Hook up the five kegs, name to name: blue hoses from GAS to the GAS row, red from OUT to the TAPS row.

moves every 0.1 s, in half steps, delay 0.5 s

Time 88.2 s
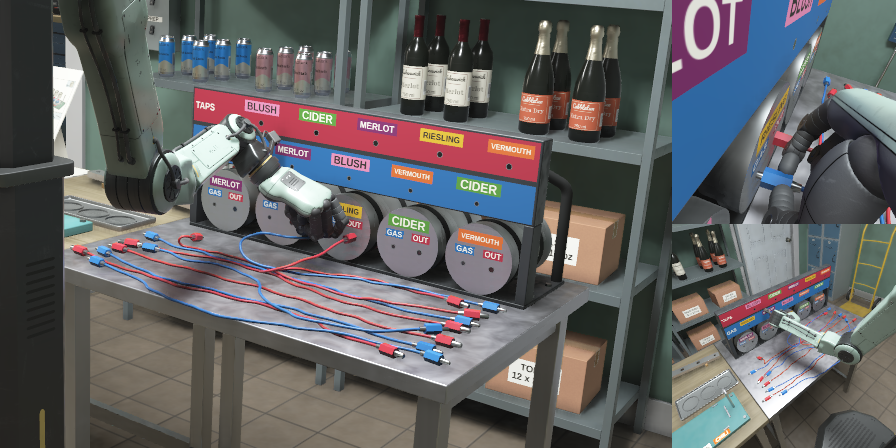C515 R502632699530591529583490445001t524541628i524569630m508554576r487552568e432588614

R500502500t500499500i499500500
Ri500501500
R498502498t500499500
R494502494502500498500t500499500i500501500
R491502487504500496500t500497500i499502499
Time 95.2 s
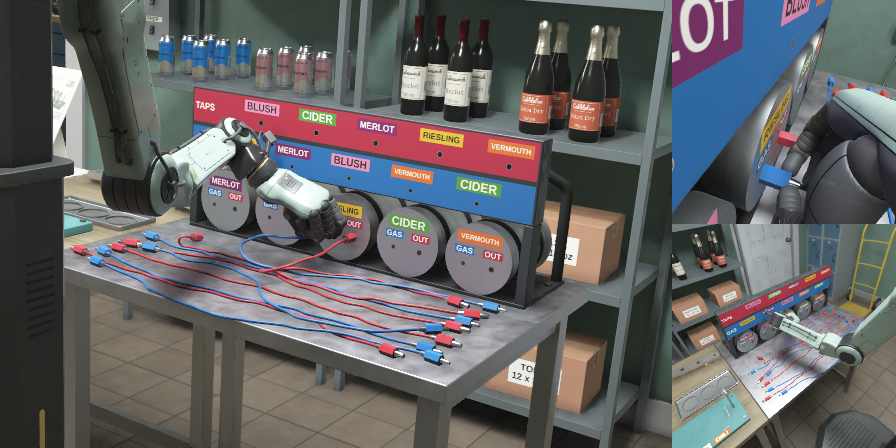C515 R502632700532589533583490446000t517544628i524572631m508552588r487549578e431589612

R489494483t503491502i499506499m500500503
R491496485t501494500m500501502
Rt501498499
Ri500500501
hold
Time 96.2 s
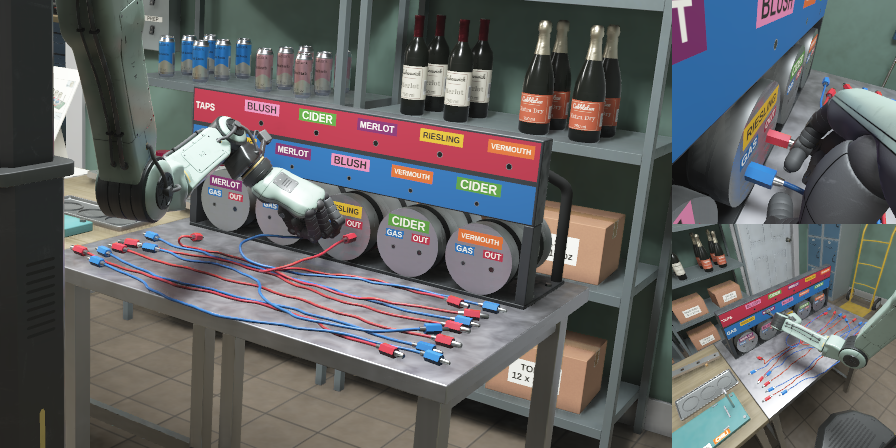C515 R500631697532589533584490446012t522535629i523579631m508553589r486549580e430590609

R440466469498496504500
R421482482495492508500
R413500511491486509500
R409516539489482513500
R408520551489484513500
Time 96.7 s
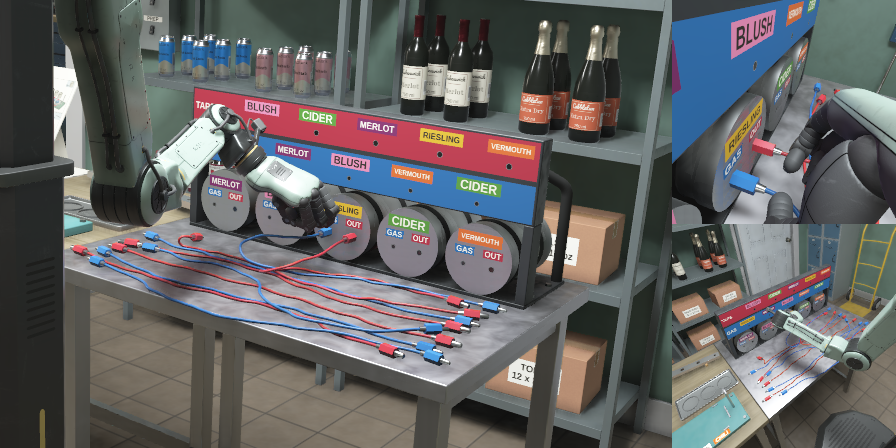C515 R496624693532589533584490446012t522535629i523578631m508553589r486549580e428591606

R408520551489486513500
R408516551487488513500
R406514551487490513500
R408510553485490511500
R409510555485488511500
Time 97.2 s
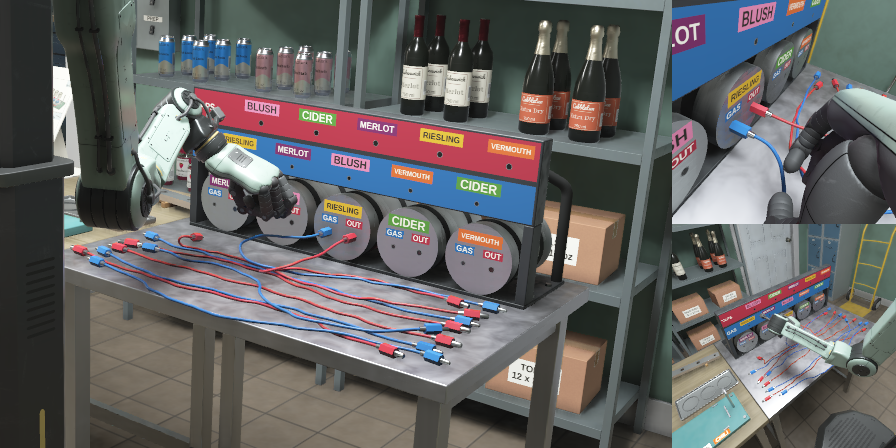C515 R473622694521593531590494456012t522535629i523578631m508553589r486549580e424592603

R419514554485488509500
R432522547487488507500
R458532529494492506500
R483536511
R496524502
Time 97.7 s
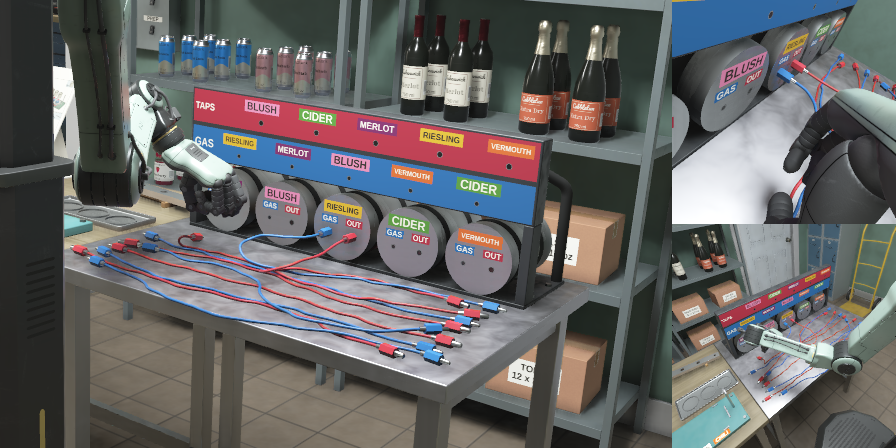C515 R447626708509598520594498466012t522535629i523578631m508553589r486549580e418588617

R500506500502500502500
hold
hold
R512510503496502502500
R522518506492502503500
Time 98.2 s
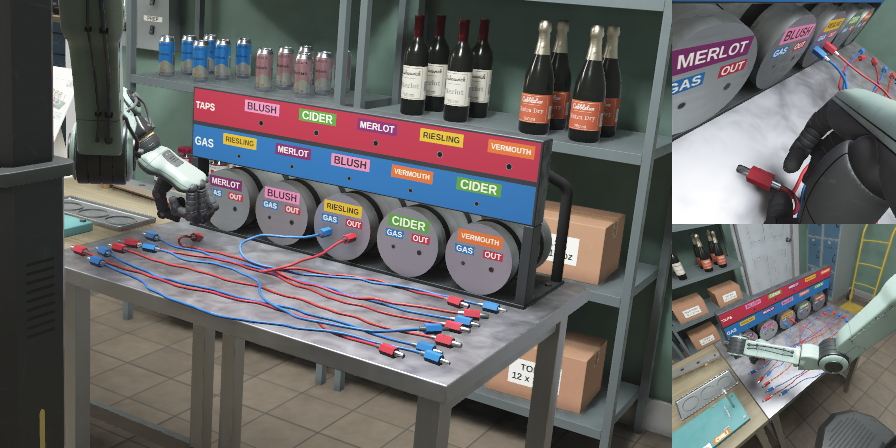C515 R434634716504599513596499473012t522535629i523578631m508553589r486549580e413582628

R522526506492502503500
R518530505492502501500
R510526503
R502520500
R500512500
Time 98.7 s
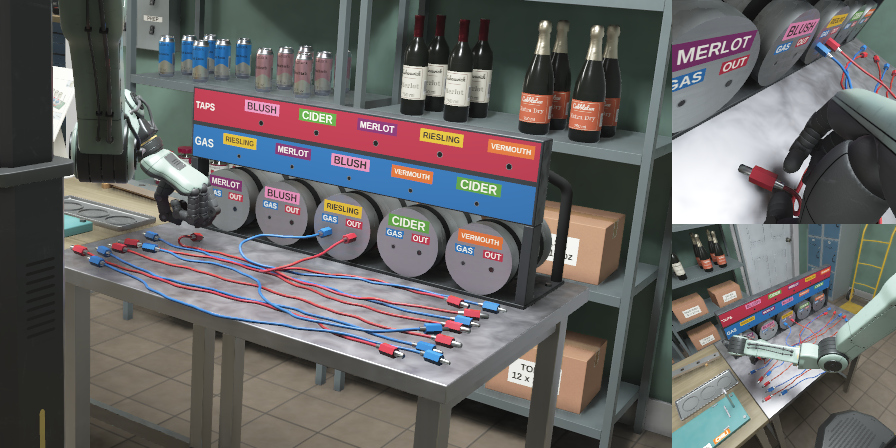C515 R436636717503599511596500472012t522535629i523578631m508553589r486549580e414581629

hold
hold
Rt500502500i500498500
Rt500505500i501494500
hold
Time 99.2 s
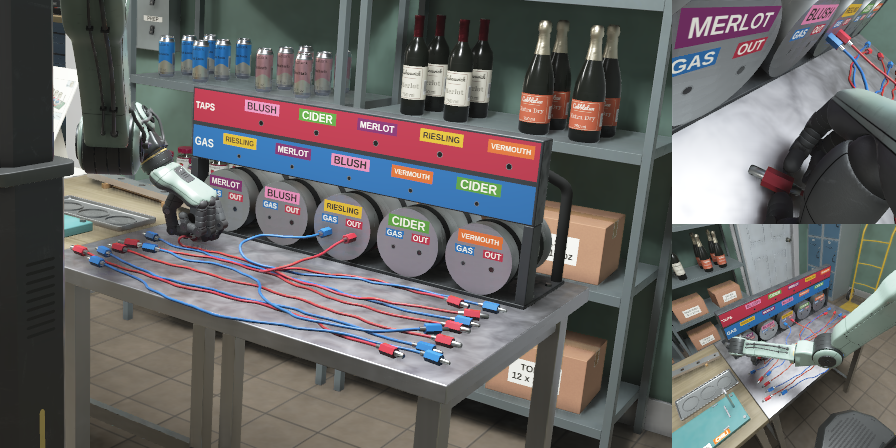C515 R439643717502600506596500471012t522535629i523578631m508553589r486549580e415579633

Ri501494500
Ri501494500
Rt500497500i500499499
Rt501503497i501495496m500500499r500500498
Rt501510495i501490494m500500496r500500496
R500498500t501515493i502487493
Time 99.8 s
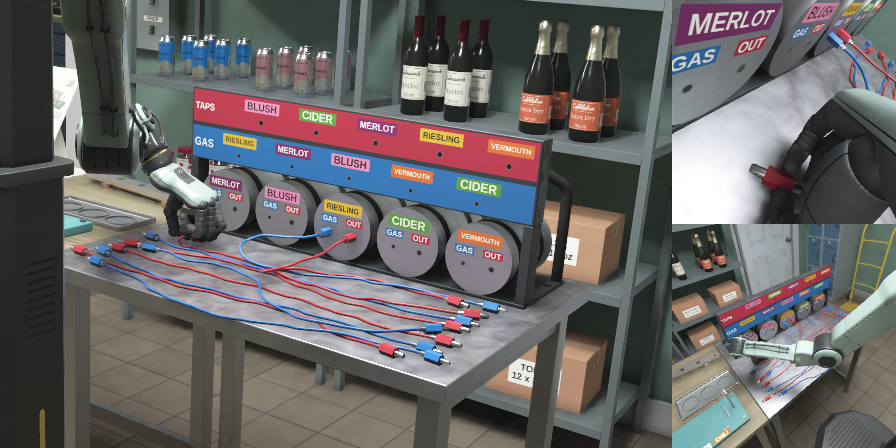C515 R439643717502600507596500471005t522539629i524573631m508553589r486549580e415579633

R500490500m500500496r500500496
R500480500t502515494i503487494m500500496r500500497
R500474498m500500496r500500497
R500476500i502486493m500500496r500501497
R500486500m500500496r500501497
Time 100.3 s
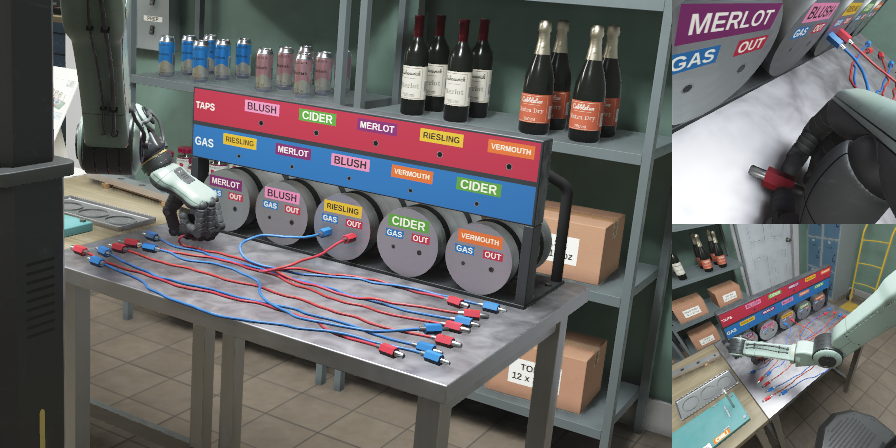C515 R439643717502600507596500471002t523539627i525569629m508553586r486549577e415579633

hold
Rm500500497r500501497
hold
R500496500m500501498r500501498
R504482502502500500500
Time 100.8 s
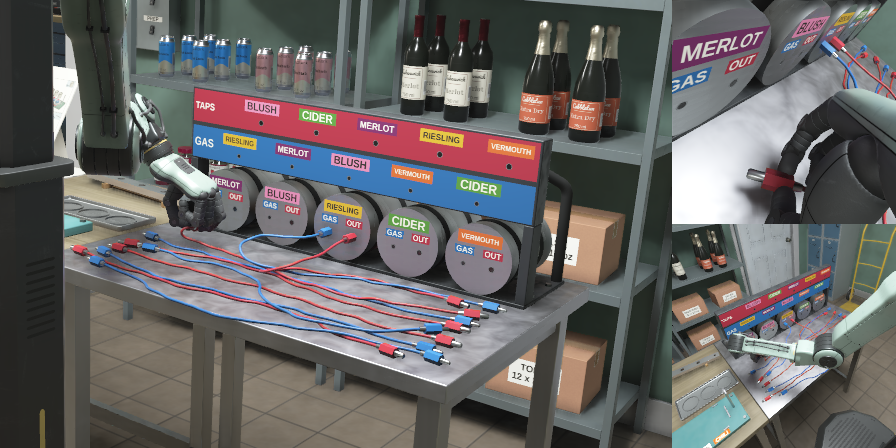C515 R439637717502600507596500471001t522540628i526568630m508553580r486549572e415579633

R510462505506498502500
R520440506510500503500
R532426503512502503500
R555434490514512501500
R576454478516522499500
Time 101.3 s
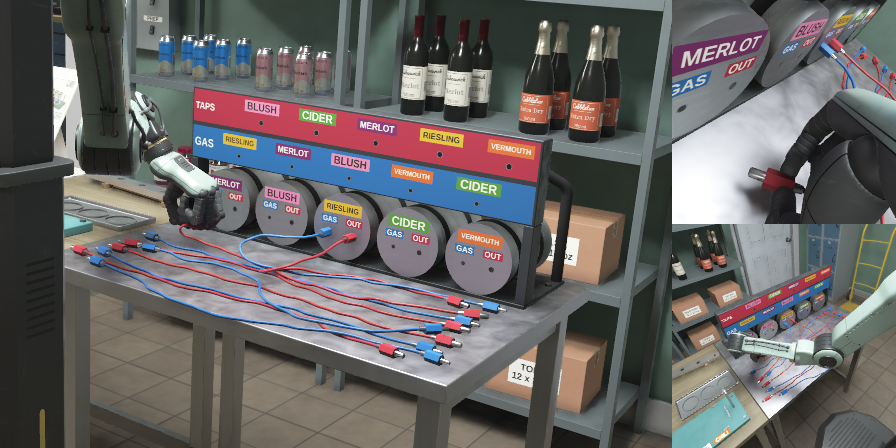C515 R439636717502600507596500471001t522540628i525568630m508554576r486551568e415579633

R587476465518528499500
R590492455520530498500
R585508445520532498500
R577524442520530498500
R563546459516520497500
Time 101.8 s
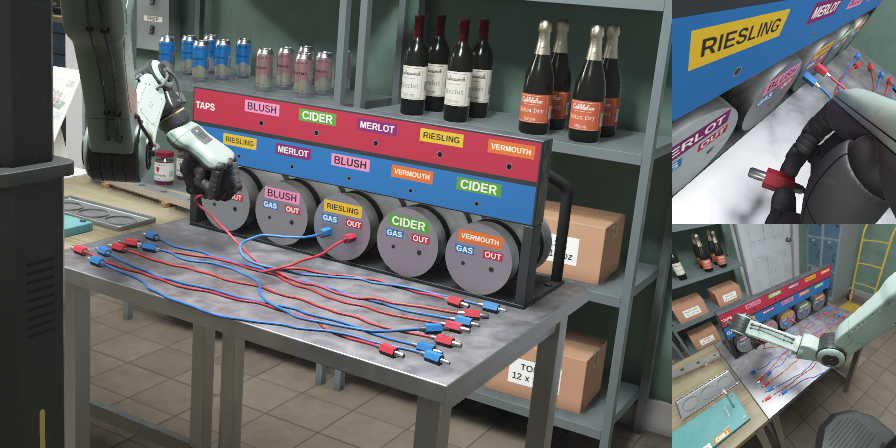C515 R449620717501598518594506466002t522540628i525568630m508554576r486551568e419581630

R552562480510512497500
R536556497506504496500
R521542508502500496500
R508522507
Rt502515493i503484492r500501499
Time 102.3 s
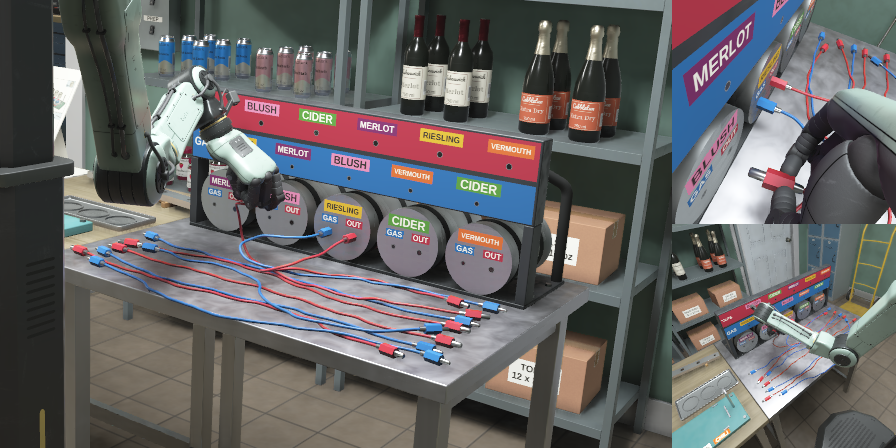C515 R472621705509593535581514443002t522540628i525568630m508554576r486551568e426587618

hold
hold
R505502508500498498500
R511502517
R513500517
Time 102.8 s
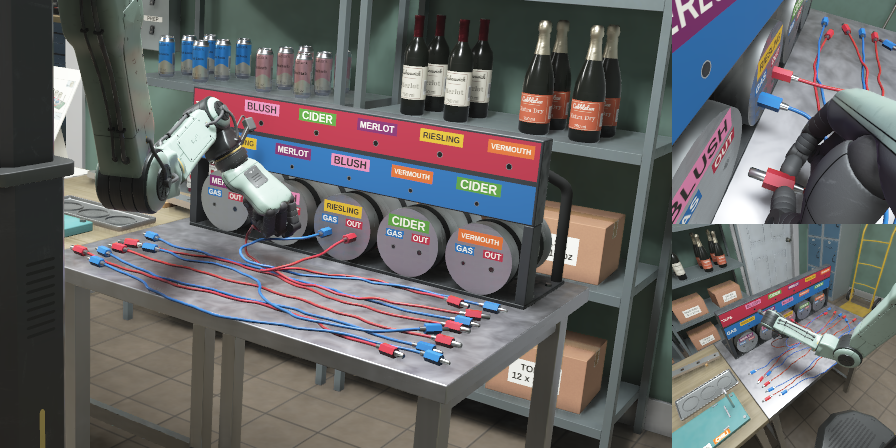C515 R479632705512592539580515441002t522540628i525568630m508554576r486551568e428588614

R511498515
R507500511
R505500508
R505500508
R505498508
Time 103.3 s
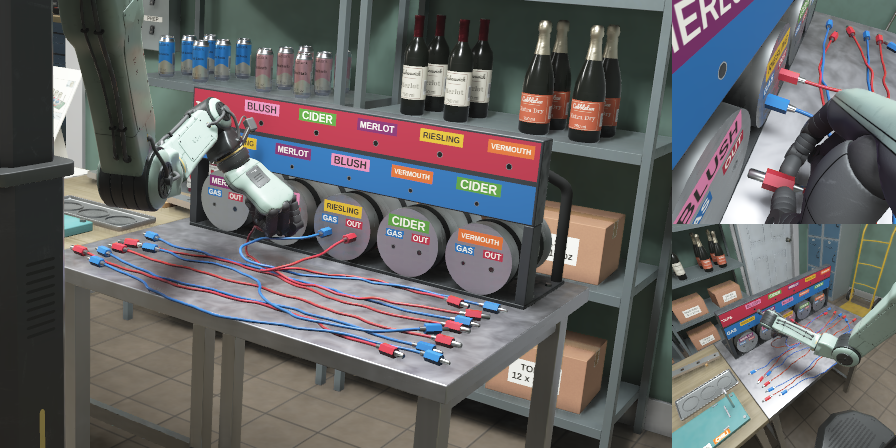C515 R480633707512591539580514442002t522540628i525568631m508554576r486552567e428588616

R504500506
R502500504
hold
R500500502500500498500
hold
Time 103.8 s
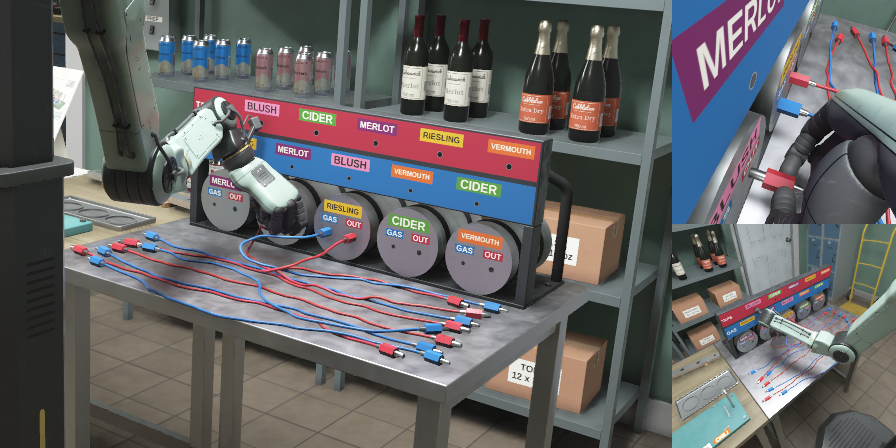C515 R482633710512591539580514442002t522540628i525568631m508554576r486552567e430586619

hold
R502498504500496500500
R502498504500494500500
R502496506500494500500
R503496508500494500500
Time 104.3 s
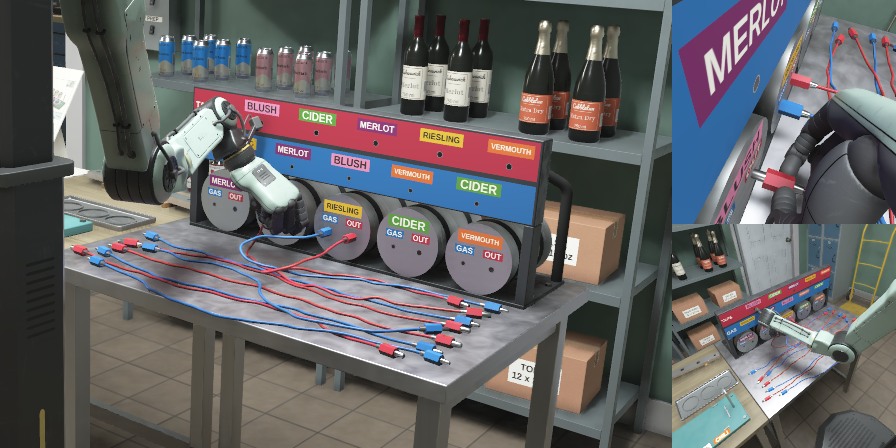C515 R483632710513591539580513442002t521540628i525568631m508554576r486552567e430586619

R505494512502494500500
R507496517504498498500
R505496516
hold
hold
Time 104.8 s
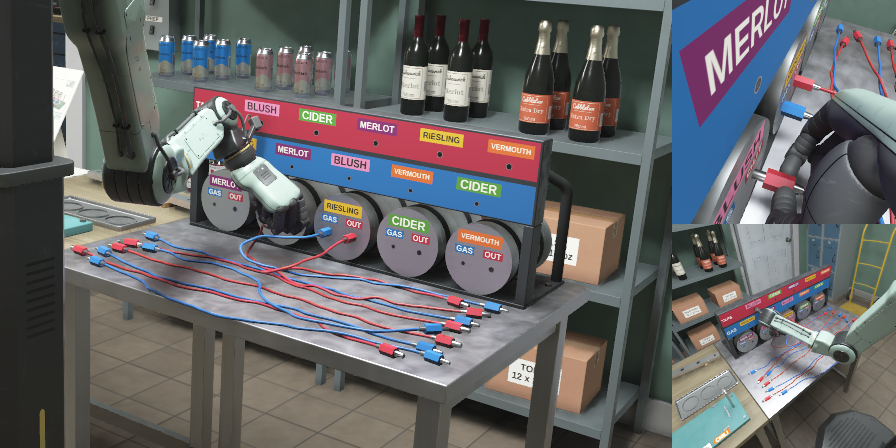C515 R483632710511591539582513445001t521540628i525568631m508554576r486552567e430586619

hold
R500498504t502508497i502491496
R500500500t501500500i500499500
Rt500499500i499500500
R500500500i499500500
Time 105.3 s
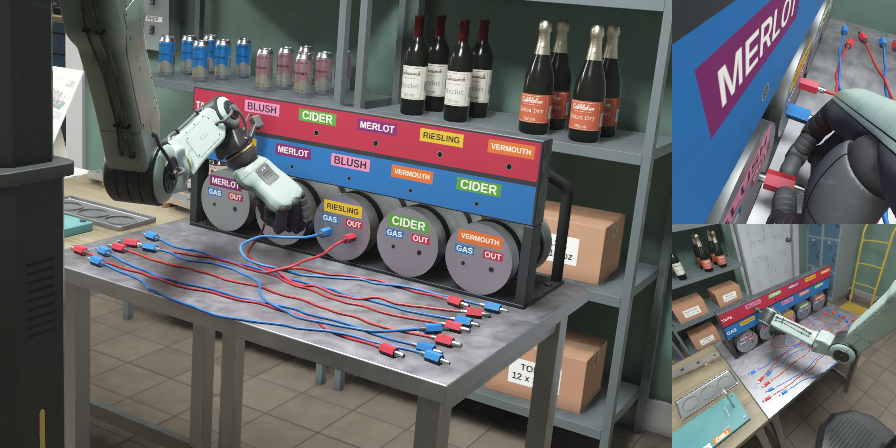C515 R484632711512591540583514445001t521540628i525568631m508554576r486552567e430586619

R492502493502500498500t499500499i500501499
R485502487504500496500t500499499
R481502482506500496500t500495501i500505499m500500501r500500501
R483502483506500496500t500492502i499509499m500499506r500498505
R491502489t501496501i499507500m500498509r500499506
Rt501500500i499503500m500498509r500499506
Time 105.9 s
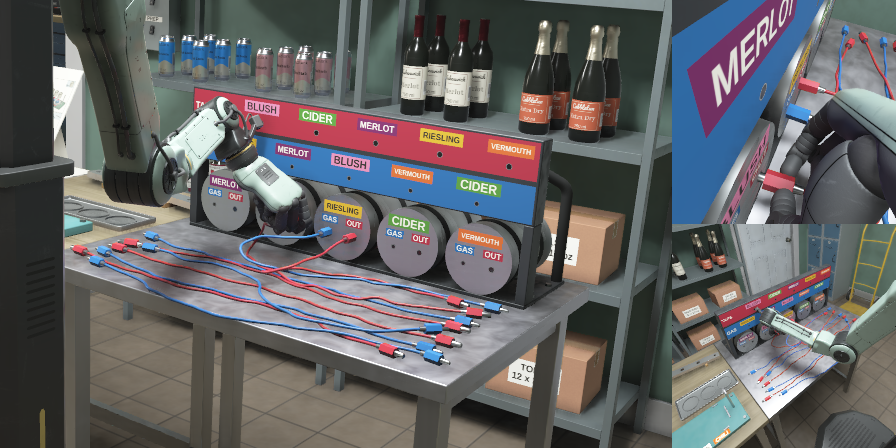C515 R484632711512591541583514446004t521538628i524570632m508554576r486552567e430587618

Rt501503499m500500507r500499506
Ri500498500m499501505r500498507
Rt500504500i501495500
Rt500504500m500500501r500499502
Ri501495500
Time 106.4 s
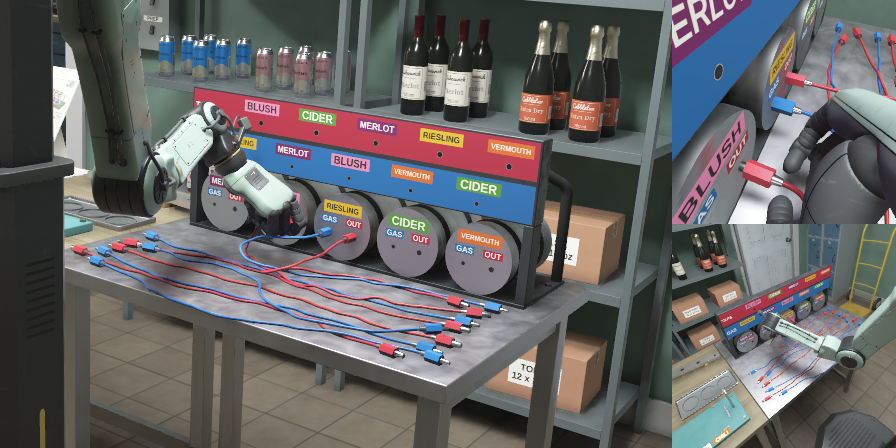C515 R480632708514588545583514446014t522532629i523578630m508553582r486550571e427589612

Ri500495500
Rt499502500i500495500
Rt499502500
Rt499503500
Rt500504500
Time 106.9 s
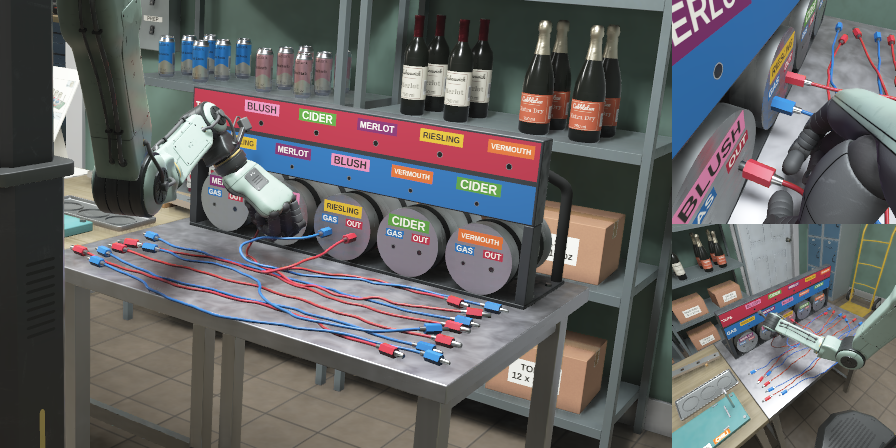C515 R480632708514588545583514446008t523537629i524575631m508553589r486548580e427589612

Rt500505500
Rt500501499i500498499
Rt500503498i501494498m500500497r500500498
Rt500500499i500499500m500500501r500500501
R504498506t500503499i500499499m499500500r500500499
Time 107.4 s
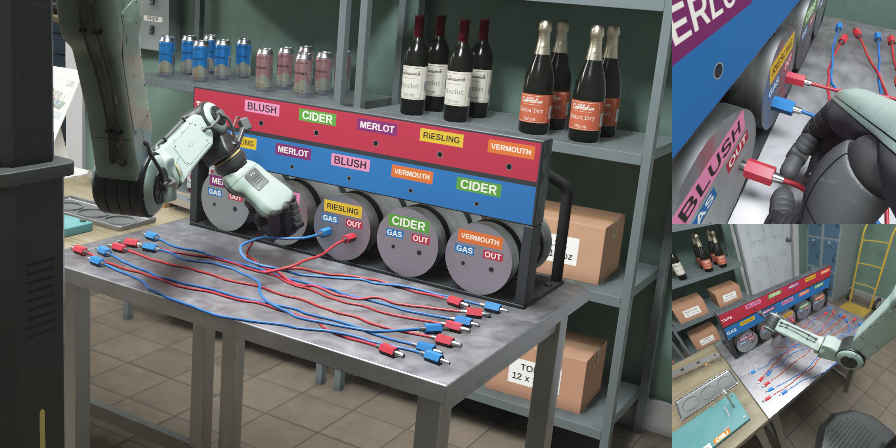C515 R480632708514588545583514446002t522540629i524569631m508552589r486548580e427589612

R507496513m500500497r500501497
R509496517t500502500r500500496
R510496521m500500496r500500497
R512496523t501502500i500497500m500500497r500501497
R514494527t501503499i501496499m500500496r500501497
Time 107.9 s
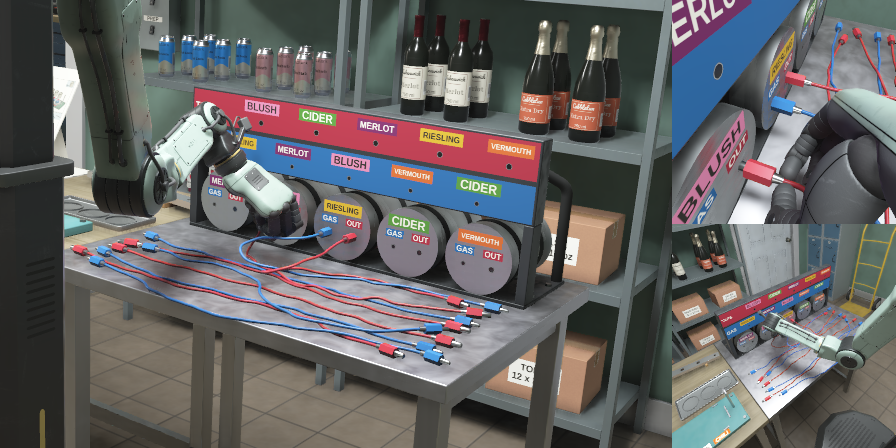C515 R480632708514588545583514446000t522543628i525567630m508552589r487548579e428589612

R515492533t502504499i501495499r500501497
R517492537t502505498i501495498m500500496r500501497
R517492537i501494498m500500496r500501497
hold
R509496519t506502500i501496498m500500501r500499501
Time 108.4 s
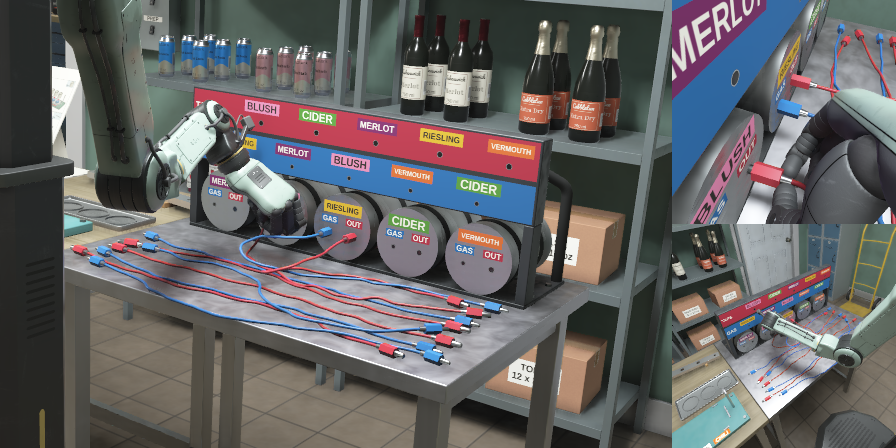C515 R481632710514589544583514446000t521544628i525568630m508553584r486549575e428588615

R502494504t508496502i500502499m500500507r500499506
R496494496t507491503i499507499m500501509r500499507
R493496489t504491503i499507499m500500508r500499507
R493500487t502494501m500499504
Rt501498499m500500502
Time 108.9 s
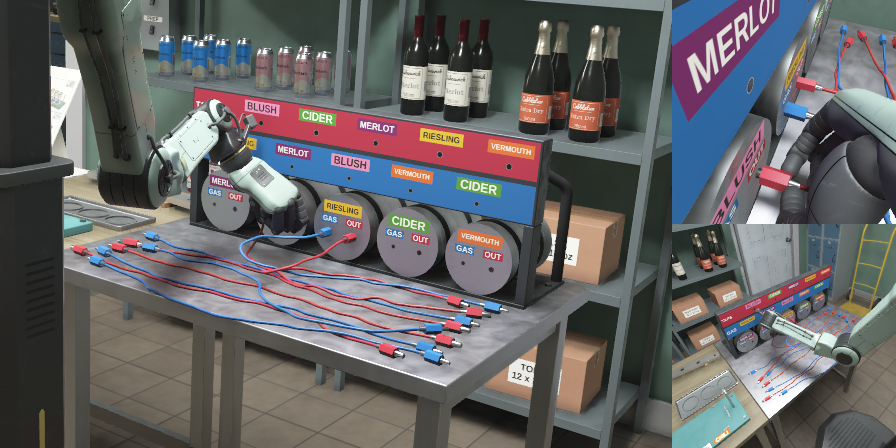C515 R483631711515588544583514446000t515544626i524571631m508553578r486551570e429587617

R498500498t501500499m500500502r500500501
Ri500499500
R500502500i500499500
R496506494
R493512489t500501500i500499500
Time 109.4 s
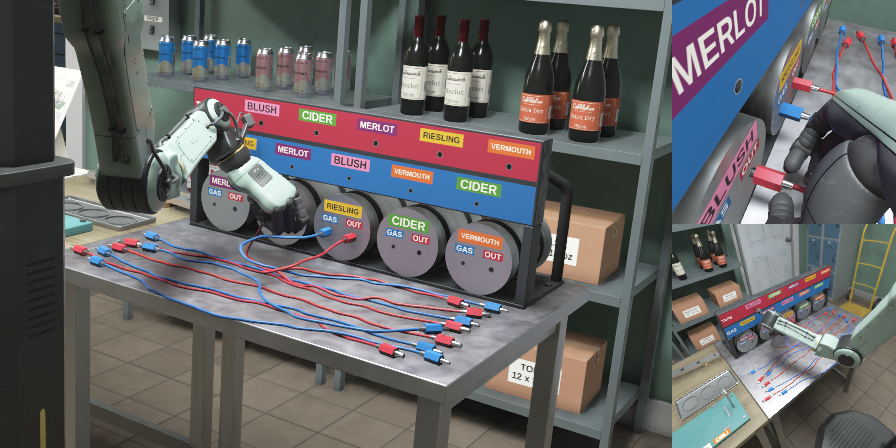C515 R482631710514588545583514446011t521534630i523578630m508552588r487549579e428589614

R494510494t500505500i501495500
hold
Ri501495500
Ri500495500
Ri500495500
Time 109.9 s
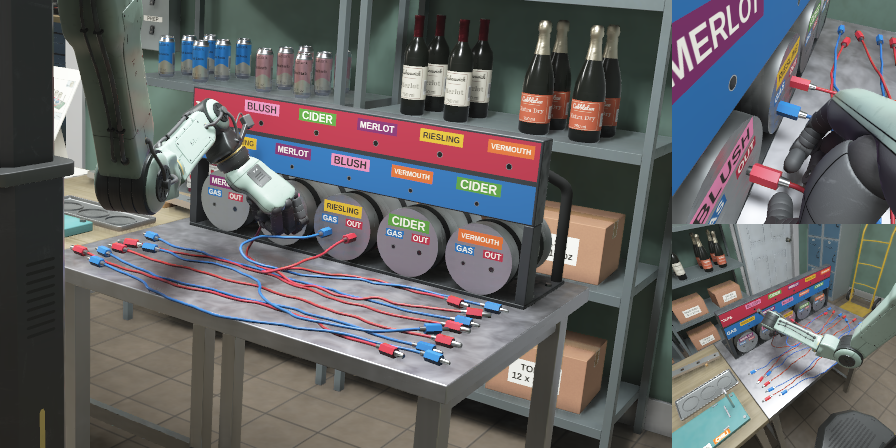C515 R481631709514588545583514446011t522534629i523578630m508552590r487549580e428589613

Rt499502500
Rt499504500
Rt500505500
Rt500501499i500499500
Rt501503497i501495498m500500498r500500498
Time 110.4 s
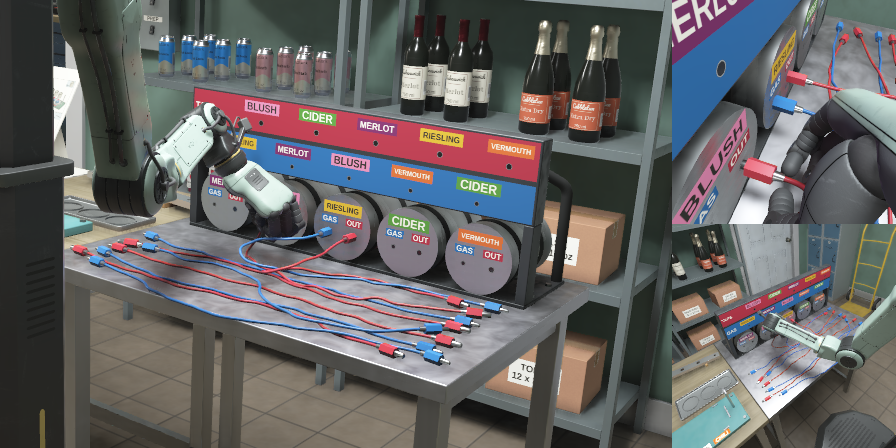C515 R480633708514588545583514446004t523539629i524571631m508552590r487549580e427589612

R504498506t500503499i500500501m499500500r500499500
R509496515t500503499i500499499m500500499r500500499
R511496519t500502501i500502500m500500501r500500501
R511496519i500501500
R514494525t500500501
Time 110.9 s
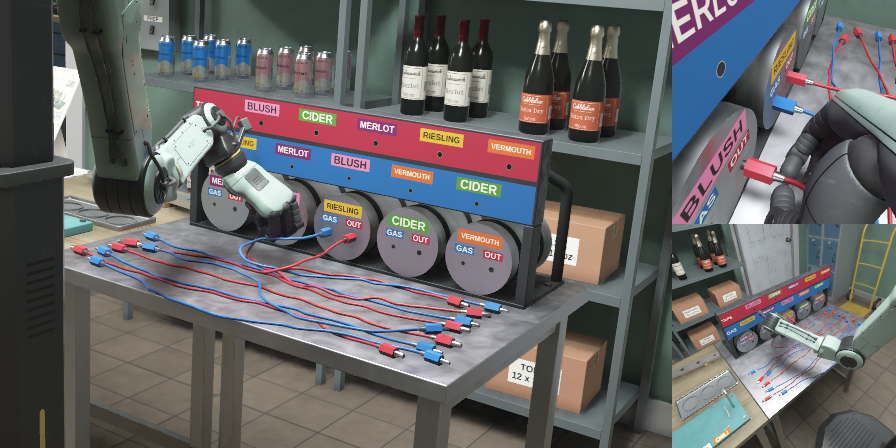C515 R480633708514588545583514446000t522542629i524568631m508552590r487549580e427589612

R516494529t500502499i500497499m500500499r500500499
R517492535t501504498i501494498m500500496r500500496
R519492540
R517492537t504506498i502492497m500500496r500500496
Ri502490495m500500496r500500497
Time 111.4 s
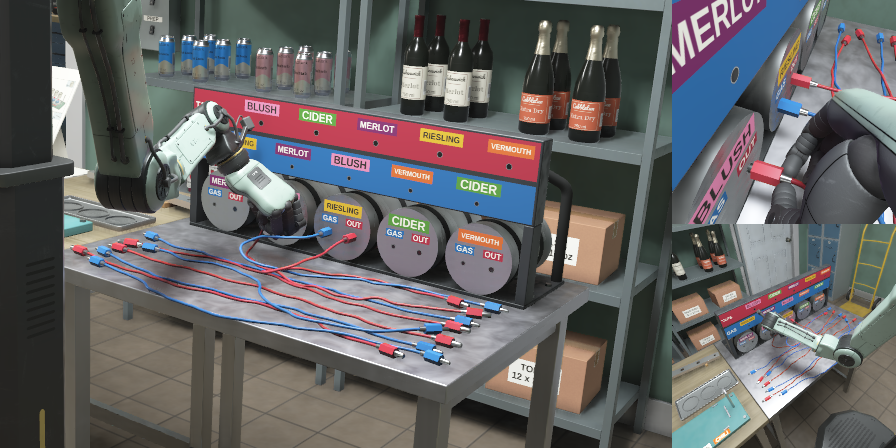C515 R481632710514588544583514446000t522544628i524569630m508552588r486548579e428588614

Rt509508498m500500496r500500497
Ri502489495m500500496r500501497
Rm500500496r500501497
R516492529m500500497r500501497
R517492533m500501497r500501497
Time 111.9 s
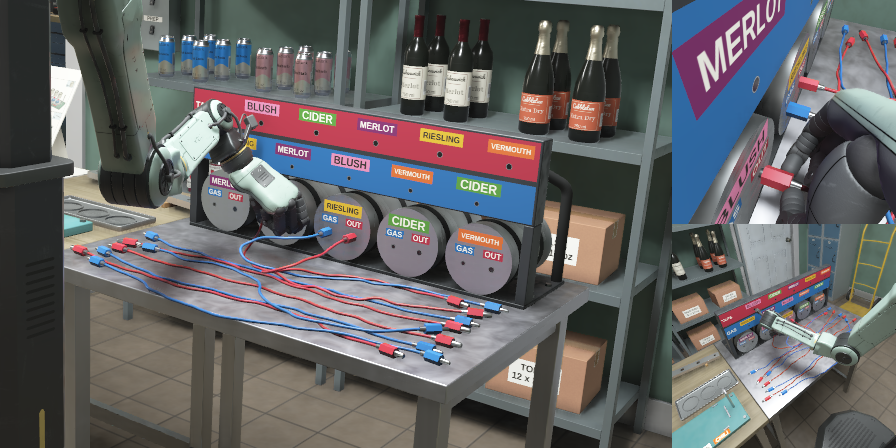C515 R483632712514588544583514446000t514543627i524571631m508553584r487548575e429587617

R517492533
hold
Rr500502499
hold
R512490527t507506499i502492497r500501500
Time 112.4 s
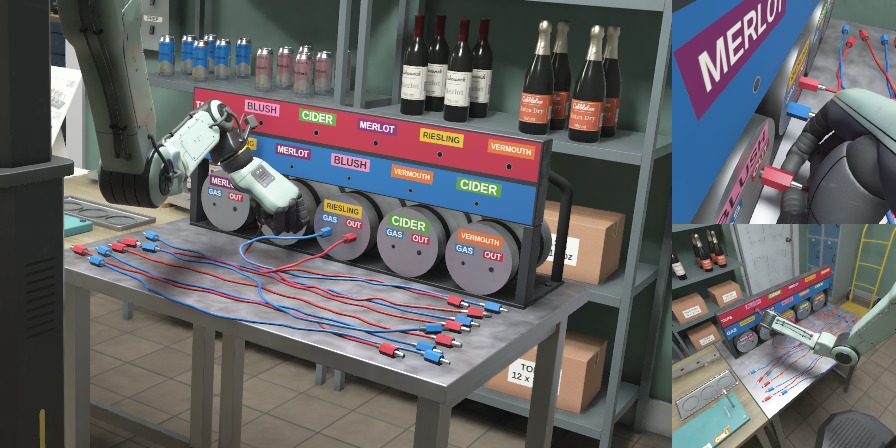C515 R483632712514588544583514446000t514544626i524570631m508553578r486550570e429587617

R509490519t502502500i500497499r500499500
R503490510t500499500i499500500r500498501
R496492500
R491494489t501499500i500500499
R487496481t501499500i500500499
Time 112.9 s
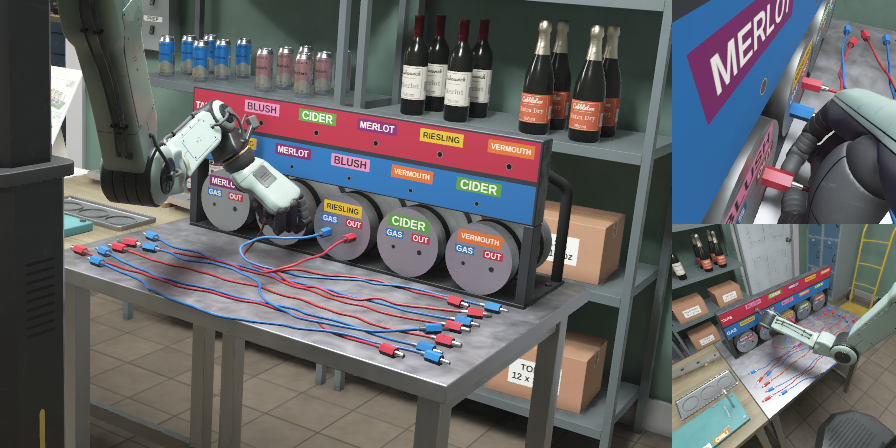C515 R484632713514588544583514446000t514544627i524571631m508554576r486552567e429587618

R488496479t500497500i500502499
R493498487t503493501i500506498m500499504r500499503
Rt506492501m500499507r500499507
Rt509493501i500503499m500500507
Rt508495501m500500507r500499507
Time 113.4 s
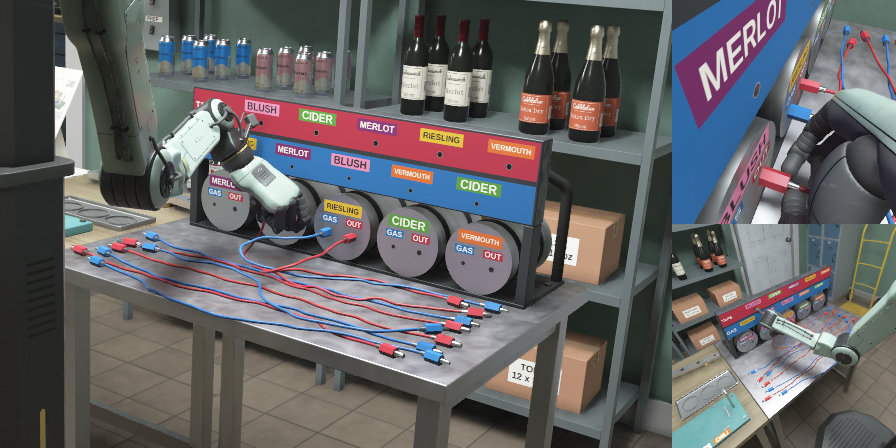C515 R483631712514588545583514446002t513543627i524573632m508554576r486550568e429588616

Rt503499501i500499500m500500506
R498498498m500499505r500500504
R497486492t499503499i500498499m500500501r500501500
R493472483t499501500i499500500m500500502r500500501
R486460471500496500500
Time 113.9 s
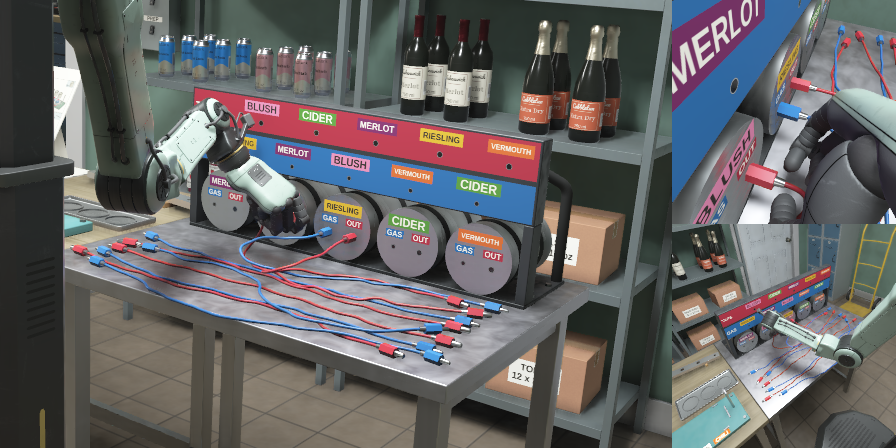C515 R481631709514588545583514446013t521534628i524579630m508553583r487549575e428589614

R477456460498492500500i500501501
R462460451496482500500
R447470454494472500500
R442490477494466498500
R444506504494464498500
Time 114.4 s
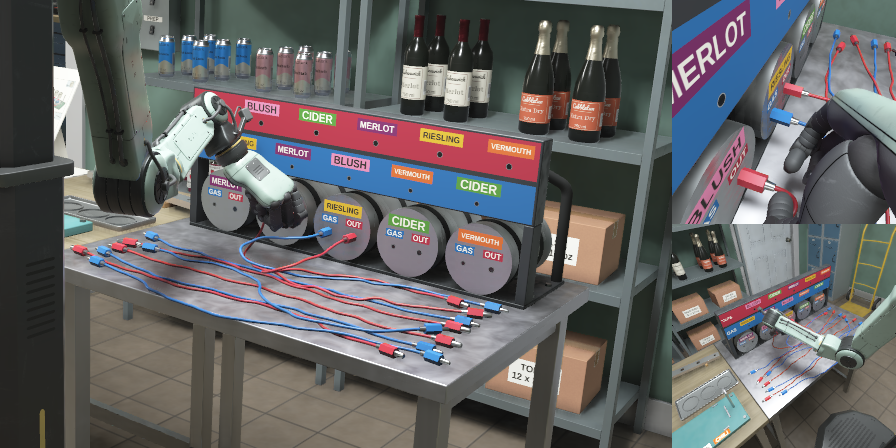C515 R480626707514588545584514447011t522535628i523578630m508552589r487548579e428589612

R444512518494464498500
R446510520494464498500
R448508518494464498500
R449508516496464498500
R449508516496464498500
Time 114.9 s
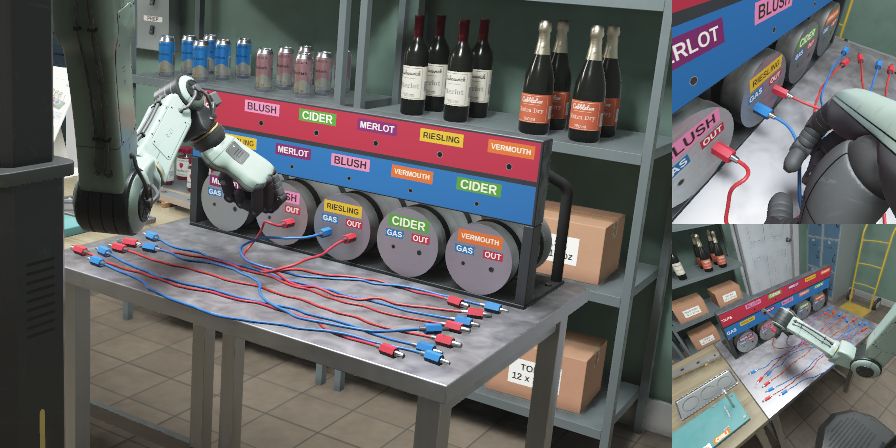C515 R467619697505590543594511467012t522534629i523578631m508552590r487548580e424593599

R452506518496464498500
R452506520498464498500
R452506518498464498500
R450506518498464498500
R448506520498464498500
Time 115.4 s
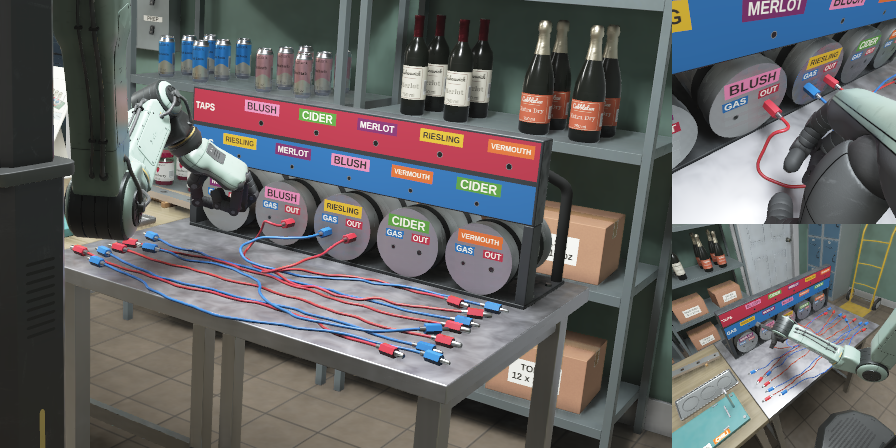C515 R452622702494592538600507501012t522534629i523578631m508552590r487548580e421594595

R448508520496464498500
R446508522498464496500
R444510524498464496500
R446514522498466496500
R452524520500466496500
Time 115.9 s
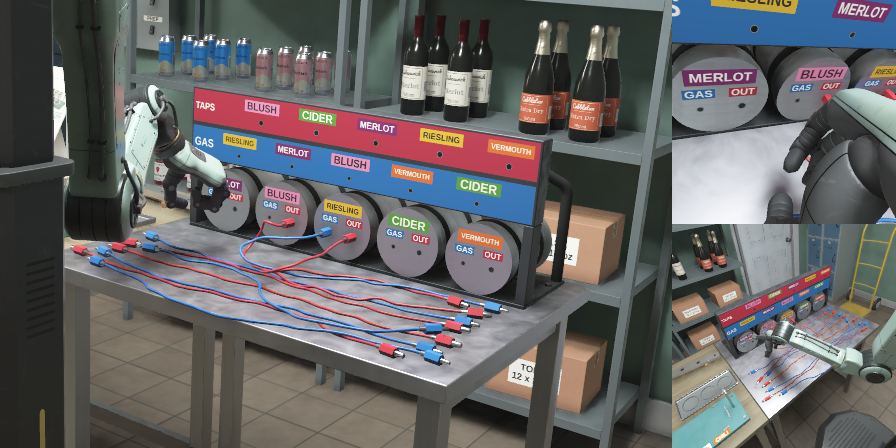C515 R438624707484594531594504535012t522534629i523578631m508552590r487548580e420595593

R461536517500468498500
R477540510500476498500
R492538503502486498500
R500524500
R502508498500498500500
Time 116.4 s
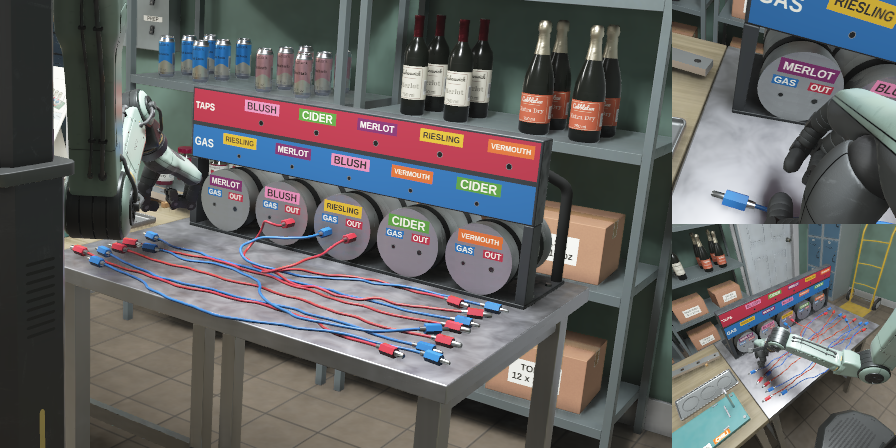C515 R422627713479595522577502564012t522534629i523578631m508552590r487548580e419594594

hold
hold
R501506508500506500500
R503516516502510500500
R503524518502510500500
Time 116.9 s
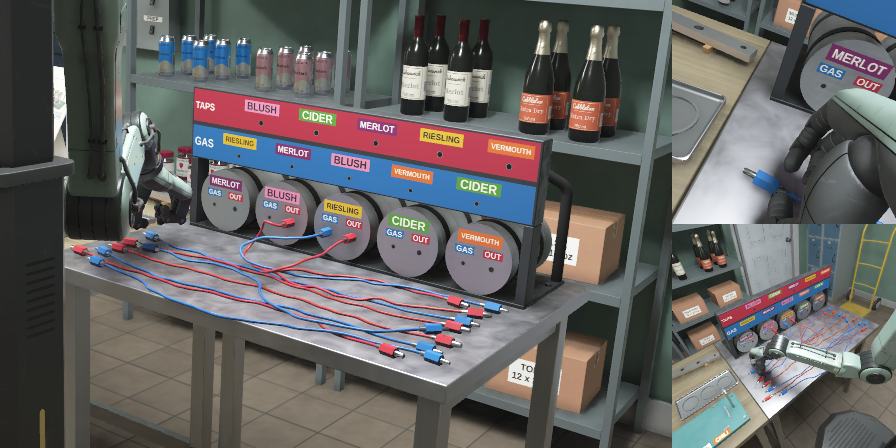C515 R418636715478596519565500576012t522534629i523578631m508552590r487548580e419594593

R501528514500508500500
R500526506
R500522500
R500514500
hold
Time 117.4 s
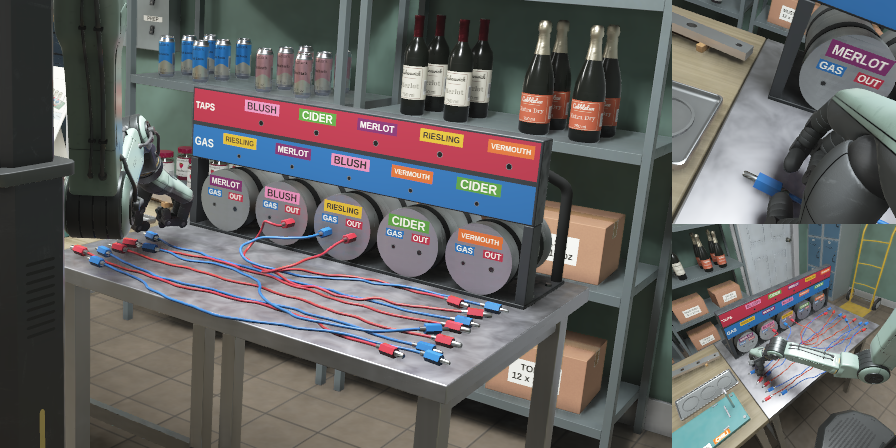C515 R418638717479596520569500573012t522534629i523578631m508552590r487548580e419594595

R500500500
Rt500502500i500498500
Rt500505500i500495500
Ri500495500
Ri501495500
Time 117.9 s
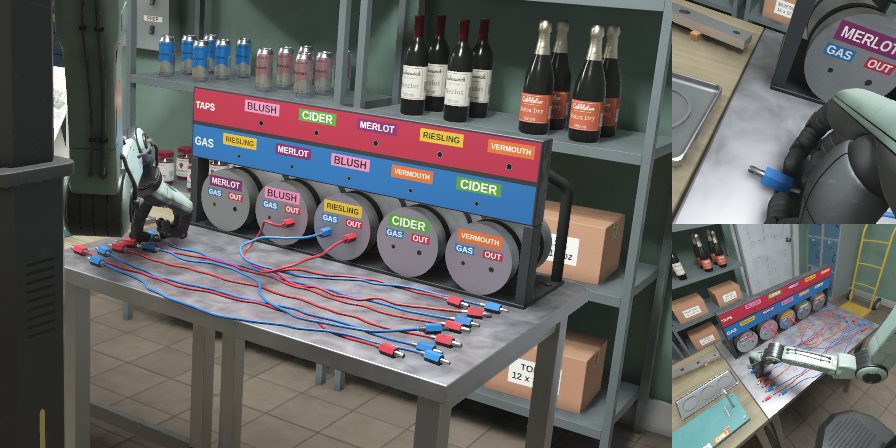C515 R418644718479596521571500571012t522534629i523578631m508552590r487548580e419594596

Ri501495500
Rt500501500i501495500
Rt500499499i500497499
Rt500501498i500497498m500500498r500500498
R500498500t501504498i501496498m500500497r500501497
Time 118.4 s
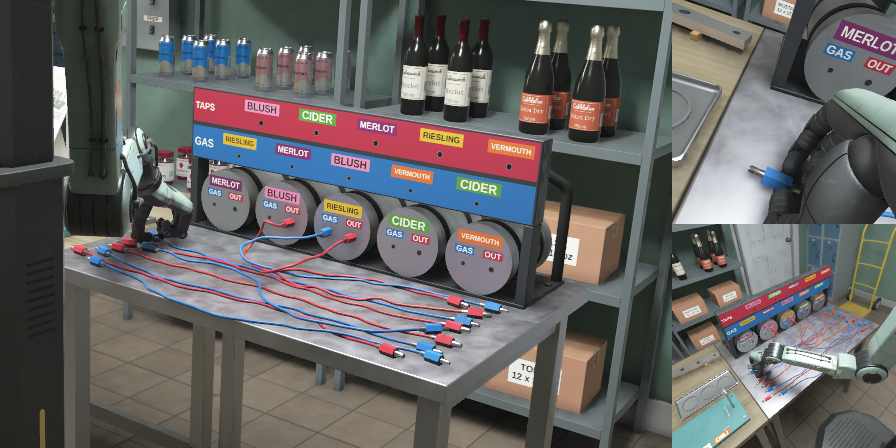C515 R418644718479596521571500571005t522539629i524574631m508552590r487548580e419594596

R500490500m500500497
R500480500m500500497r500500498
R500474500
R500476500i500496498r500500499
R500486500t500504499
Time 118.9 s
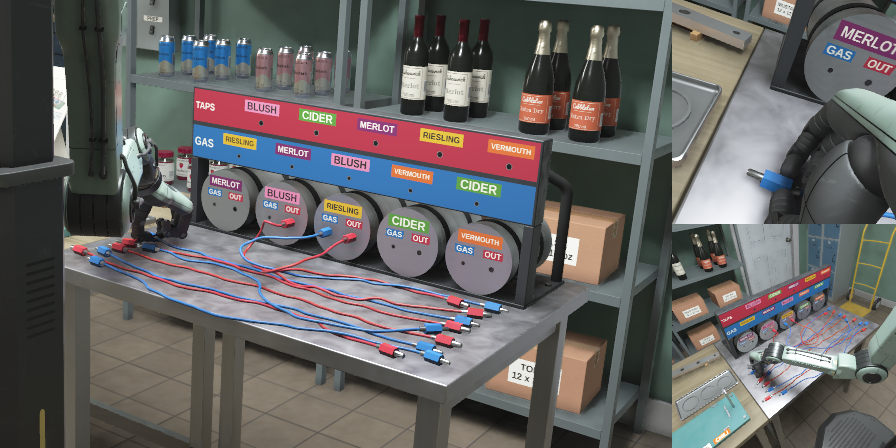C515 R418644718479596521571500571004t522538628i524570631m508552589r487548579e419594596

hold
hold
R500482500500502500500
R500460500500506500500
R504436500502514500500
